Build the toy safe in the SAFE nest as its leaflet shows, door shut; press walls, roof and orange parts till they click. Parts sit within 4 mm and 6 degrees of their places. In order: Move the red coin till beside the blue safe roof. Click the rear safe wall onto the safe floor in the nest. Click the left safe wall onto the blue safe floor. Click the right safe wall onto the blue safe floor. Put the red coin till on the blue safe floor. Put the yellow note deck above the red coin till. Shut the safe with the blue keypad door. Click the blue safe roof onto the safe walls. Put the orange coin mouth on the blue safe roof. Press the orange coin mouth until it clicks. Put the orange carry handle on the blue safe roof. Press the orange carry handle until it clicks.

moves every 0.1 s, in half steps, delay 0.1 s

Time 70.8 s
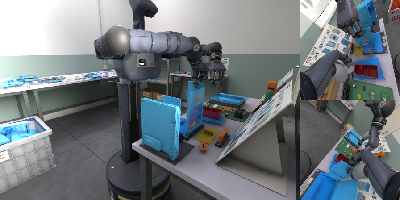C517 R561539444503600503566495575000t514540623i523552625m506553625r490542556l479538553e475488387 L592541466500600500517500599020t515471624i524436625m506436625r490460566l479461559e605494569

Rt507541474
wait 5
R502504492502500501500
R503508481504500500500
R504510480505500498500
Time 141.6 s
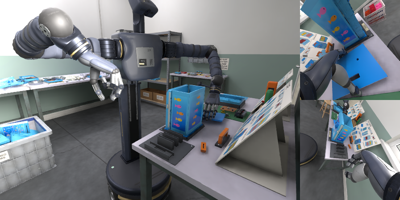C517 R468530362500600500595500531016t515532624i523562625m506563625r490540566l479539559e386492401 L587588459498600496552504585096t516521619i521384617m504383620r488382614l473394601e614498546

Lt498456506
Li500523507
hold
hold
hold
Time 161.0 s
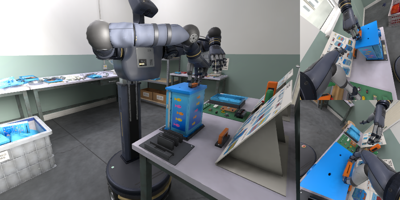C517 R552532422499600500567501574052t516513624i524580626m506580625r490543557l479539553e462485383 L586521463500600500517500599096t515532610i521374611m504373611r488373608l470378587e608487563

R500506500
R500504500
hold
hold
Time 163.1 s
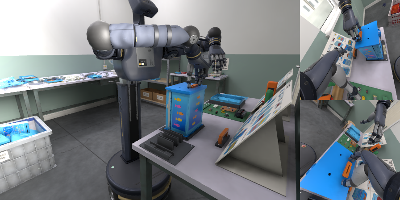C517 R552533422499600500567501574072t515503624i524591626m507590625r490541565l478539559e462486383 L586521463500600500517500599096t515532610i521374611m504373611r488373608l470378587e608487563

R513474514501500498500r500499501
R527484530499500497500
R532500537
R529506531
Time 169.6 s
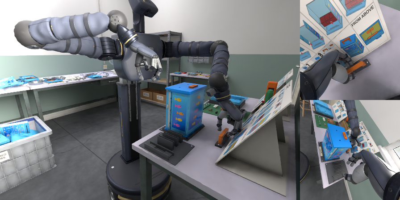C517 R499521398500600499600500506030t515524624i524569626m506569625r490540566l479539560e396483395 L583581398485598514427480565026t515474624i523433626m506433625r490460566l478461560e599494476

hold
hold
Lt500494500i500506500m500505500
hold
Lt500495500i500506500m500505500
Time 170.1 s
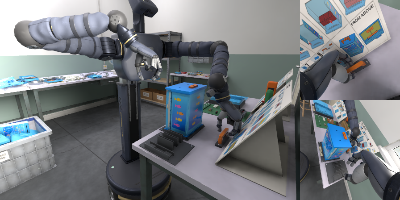C517 R499521398500600499600500506030t515524624i524569626m506569625r490540566l479539560e396483395 L583581398485598514427480565020t515471624i523436626m506435625r490460566l478461560e599494476

Lt500495500i500506500m500505500
Lt500496500i500506500m500505500
Lt500501500i500501500m500505500
L500500500t501494498i500504498m500502499r500500499
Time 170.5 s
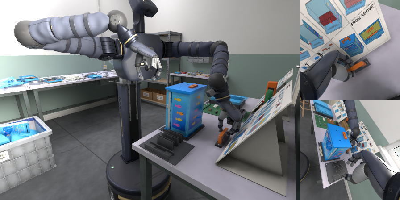C517 R499521398500600499600500506030t515524624i524569626m506569625r490540566l479539560e396483395 L583581398485598514427480565012t515468625i524441626m506441626r490460566l478461560e599494476

Lt502484495i499507497m499504497r500500497l501500498
Lt502476491i498511496m499508495
Lt502476491i498512496m499510495r500500497l501500497
L500494500r500500497
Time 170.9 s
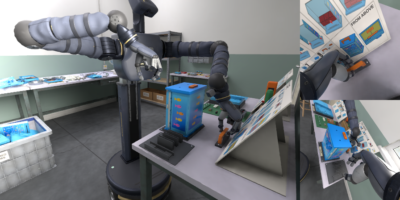C517 R499521398500600499600500506030t515524624i524569626m506569625r490540566l479539560e396483395 L583581398485598514427480565009t515465624i524441626m506441625r490460564l479461558e599494476

L499482502t502478492i497513495r500500497l501500498
L496464503r500500497l500500498
L493442505r500500497l500500498e506462510
L487422511e508448515
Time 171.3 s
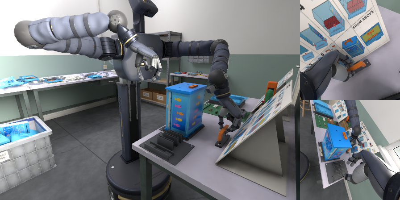C517 R499521398500600499600500506030t515524624i524569626m506569625r490540566l479539560e396483395 L582576398485598514427480565009t515465624i523441626m506441625r490460560l479460555e599492477

L479408518r500499498l500499498e509444521
L471402521498500499500e507444522
L469400524e504442522
L465402527t503479492r500499498l500499498e500442521
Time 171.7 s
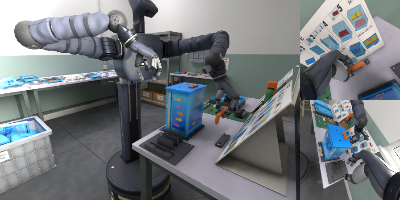C517 R499521398500600499600500506030t515524624i524569626m506569625r490540566l479539560e396483395 L576554403486598512427481565009t515465624i523441626m506441625r490460558l478459553e601478482

L464402526501500498500
L461402527
L459404530498500499500r499498499
L455410533e491446522
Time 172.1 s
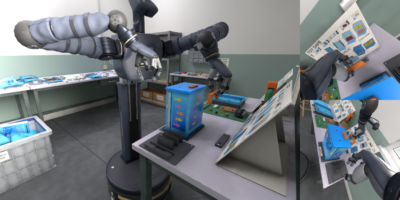C517 R499521398500600499600500506030t515524624i524569626m506569625r490540566l479539560e396483395 L569536408487598512426482565009t515465624i523441626m506441625r490459556l478459551e601469485

L451416537
L443430542499502497500
L439454547
L433482553499500497500
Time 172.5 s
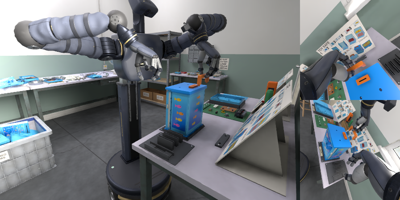C517 R499521398500600499600500506030t515524624i524569626m506569625r490540566l479539560e396483395 L559519416489599510426485566009t515465624i523441626m506441625r490457556l478459551e598459489

L431506558e482476495
L437522555498500499500
L451528544
L472522528
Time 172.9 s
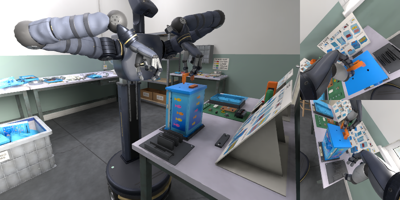C517 R499521398500600499600500506030t515524624i524569626m506569625r490540566l479539560e396483395 L544522429490599508426487566009t515465624i523441626m506441625r490457556l478459551e594454488

L489512512
hold
hold
hold
Lt502479492l501501502
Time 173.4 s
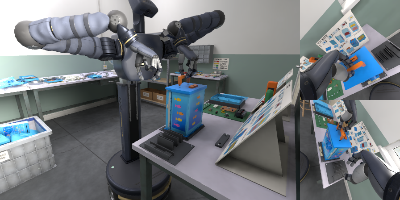C517 R499521398500600499600500506030t515524624i524569626m506569625r490540566l479539560e396483395 L542523430490599509426486566009t515465624i523441626m506441625r490457556l478459551e594454487

hold
Ll501501502
Ll501501501
Ll501502501
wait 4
L500502500498498499500
L500504500
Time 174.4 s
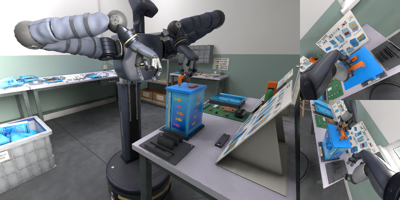C517 R499521398500600499600500506030t515524624i524569626m506569625r490540566l479539560e396483395 L543523430490599509426486566009t514465624i523441626m506441625r490457556l479461553e594454487

L502506501496500500500
L502506501
L502504501
L500502500500498500500
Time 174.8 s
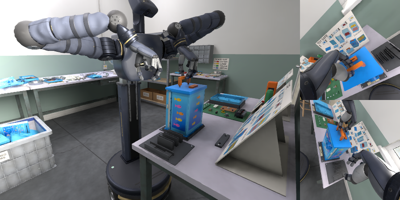C517 R499521398500600499600500506030t515524624i524569626m506569625r490540566l479539560e396483395 L543525430490599506426488566009t514465624i523441626m506441625r490457556l479461553e595455487

hold
hold
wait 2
L501500503
L501502503
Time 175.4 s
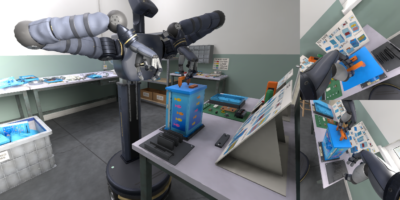C517 R499521398500600499600500506030t515524624i524569626m506569625r490540566l479539560e396483395 L543525430490599506425488565009t514465624i523441626m506441625r490457556l479461553e594455487

L500506500
L500508500
L500506500
L500504500
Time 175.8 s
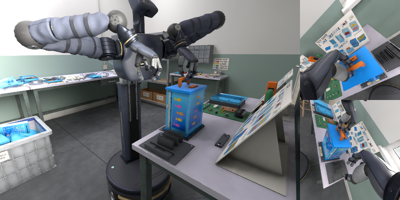C517 R499521398500600499600500506030t515524624i524569626m506569625r490540566l479539560e396483395 L543526430490599506425488565009t514465624i523441626m506441625r490457556l479461553e595455486

L500504500
hold
hold
hold
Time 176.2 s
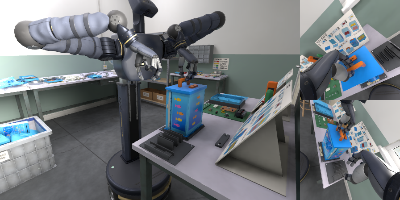C517 R499521398500600499600500506030t515524624i524569626m506569625r490540566l479539560e396483395 L543527430490599506425488565011t514466624i523441626m506440625r490457556l479461553e595456486

Lt501489497i499507498m500505498
Lt500499500i500501500m500501500
Lt500501500i500499500m500499500
Lt500502500i500497500m500497500
Lt500503500i500496500m500496500
Lt500507500i500492500m500492500r500501502l500500502
Lt501506500m500495500r501503503l500500503
Li500496499m500497500r500502506
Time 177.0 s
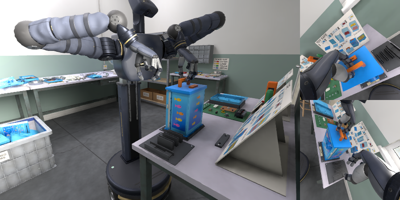C517 R499521398500600499600500506030t515524624i524569626m506569625r490540566l479539560e396483395 L543527430490599506425488565020t514470625i523436626m506435625r490458557l479462554e595456486

Lr500501503l501500502
Lt500501500r500500502l501500502
Lr500500502
Ll500500502
Lr500500502
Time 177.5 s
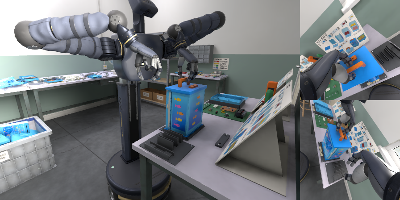C517 R499521398500600499600500506030t515524624i524569626m506569625r490540566l479539560e396483395 L543527430490599506425488565028t515475624i523432625m506432625r490460563l479462558e595456486

Lr500500502
L499490502r500500502l500499501
L499476502r500500502
L505472496497502496500
L510480490494502490500
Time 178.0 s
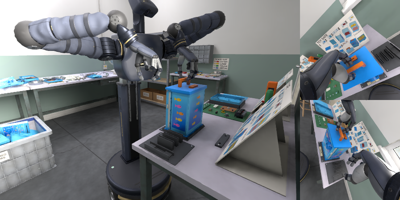C517 R499521398500600499600500506030t515524624i524569626m506569625r490540566l479539560e396483395 L543524430490599506425488565028t515475624i523432625m506432625r490460565l478461559e595455487

L515492485493500487500
L515500485491500486500
L511508488494500490500
L506514494497500494500
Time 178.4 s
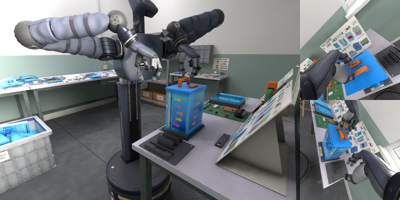C517 R499521398500600499600500506030t515524624i524569626m506569625r490540566l479539560e396483395 L546522427498600501425497566028t515475624i523432625m506432625r490460566l478461560e593453487

L503516499e497500494
hold
hold
hold
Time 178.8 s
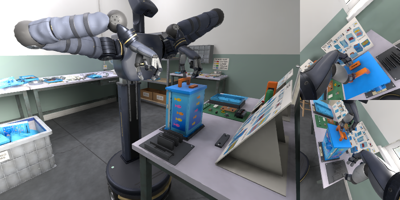C517 R499521398500600499600500506030t515524624i524569626m506569625r490540566l479539560e396483395 L546523426500600499425501566028t515475624i523432625m506432625r490460566l478461560e592452486

L502516501
L502524501
hold
hold
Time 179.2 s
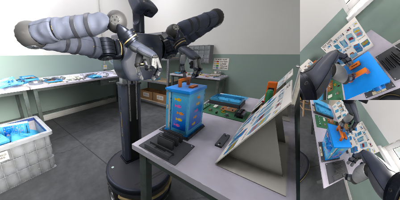C517 R499521398500600499600500506030t515524624i524569626m506569625r490540566l479539560e396483395 L546524426500600499425500566027t514474624i523432625m506432625r490460566l478461560e593453485

L503506499t501501501
L503490499
L503488499
hold
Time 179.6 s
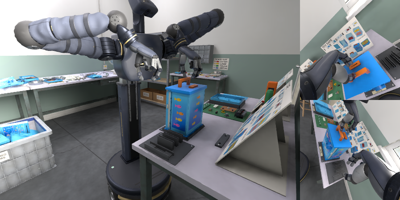C517 R499522398500600499600500506030t515524624i524569626m506569625r490540566l479539560e396483395 L546523426500600500425500566028t515475625i523432625m506432625r490460566l478461560e593453486

hold
hold
L500500500
hold
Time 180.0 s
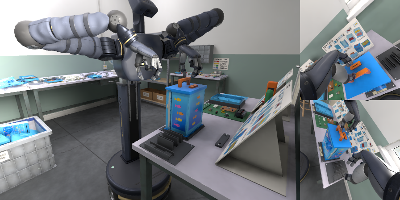C517 R499521398500600499600500506030t515524624i524569626m506569625r490540566l479539560e396483395 L547522426500600500425500566028t515475625i523432625m506432625r490460566l478461560e592452486

L499496502t500504500i500496500m500496500
L499480502t500506500i500494500m500493500
L502460501
L506442506
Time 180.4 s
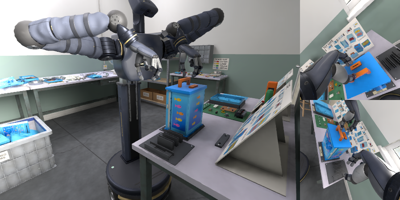C517 R499521398500600499600500506030t515524624i524569626m506569625r490540566l479539560e396483395 L546521426501600500425501566035t515478625i523428625m506428625r490460566l478461560e592451487

L512434516e504470543
L532444537
L552462559
L564476572
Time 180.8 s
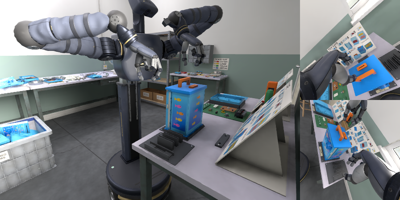C517 R499521398500600500600500506030t515524624i524569626m506569625r490540566l479539560e396483395 L550508430501600500425501566040t515481625i523426625m506425625r490460566l478461560e594447496

L564482570
L551486557
L535490541
L517494520
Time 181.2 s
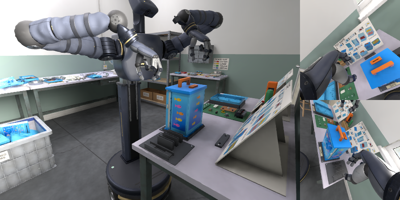C517 R499521398500600499600500506030t515524624i524569626m506569625r490540566l479539560e396483395 L563504444500600499425501566040t515481625i523426625m506425625r490460566l478461560e604451515

L506498506
hold
hold
hold
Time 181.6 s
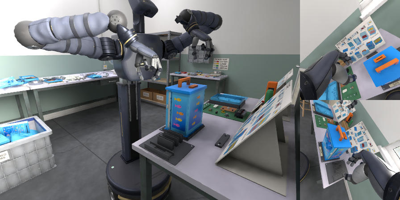C517 R499521398500600499600500506030t515524624i524569626m506569625r490540566l479539560e396483395 L565503447501600500425501566040t515481625i523426625m506425625r490460566l478461560e605452519

hold
hold
hold
hold
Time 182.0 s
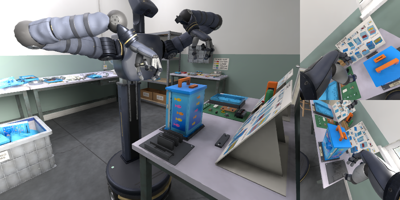C517 R499521398500600499600500506030t515524624i524569626m506569625r490540566l479539560e396483395 L565503447501600500425501566040t515481625i523426625m506425625r490460566l478461560e605452519

hold
hold
hold
hold
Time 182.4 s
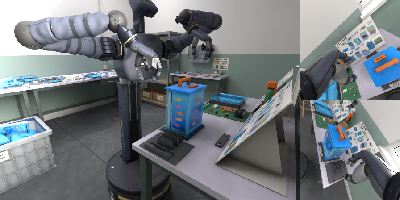C517 R499521398500600499600500506030t515524624i524569626m506569625r490540566l479539560e396483395 L565503447501600500425501566040t515481625i523426625m506425625r490460566l478461560e605452519

done
